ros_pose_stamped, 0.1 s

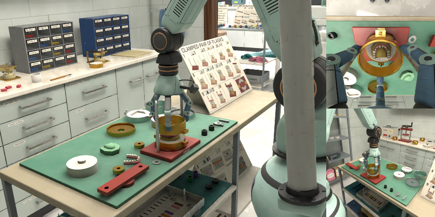R 371 9 105, 0 1 -100, 49 87 0, 89, tips 0 -54 147, 46 25 146, -45 25 146. Base. Camera -246 839 499, 58 -75 -32, -80 -60 -4
pose: {position: {x: 0.3711, y: 0.0087, z: 0.1054}, orientation: {x: -0.254, y: -0.967, z: -0.003, w: 0.002}}
gripper: {position: 0.0892}
thumb: {thumb_x: 0.0000, thumb_y: -0.0535, thumb_z: 0.1467}
index: {index_x: 0.0462, index_y: 0.0253, index_z: 0.1463}
middle: {middle_x: -0.0452, middle_y: 0.0247, middle_z: 0.1464}
base: {forward: 0.0000, left: 0.0000, turn_left: 0.000}

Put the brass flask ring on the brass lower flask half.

pose: {position: {x: 0.3710, y: 0.0087, z: 0.0987}, orientation: {x: -0.254, y: -0.967, z: -0.003, w: 0.001}}
gripper: {position: 0.0743}
thumb: {thumb_x: 0.0000, thumb_y: -0.0372, thumb_z: 0.1450}
index: {index_x: 0.0192, index_y: 0.0123, index_z: 0.1413}
middle: {middle_x: -0.0184, middle_y: 0.0125, middle_z: 0.1405}
base: {forward: -0.0001, left: 0.0000, turn_left: 0.000}
